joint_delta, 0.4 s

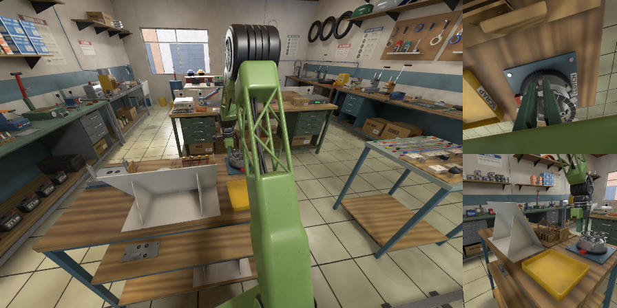R joints 9 31 105 -4 44 -84, 799 -135 86, -1 -5 -100, 98 -22 0, 12. Torso joints 540. Base. Head -22 32. Camera 23 161 623, 78 -31 -54, -37 -93 0

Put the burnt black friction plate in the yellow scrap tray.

R499480508500512500489 B500500500
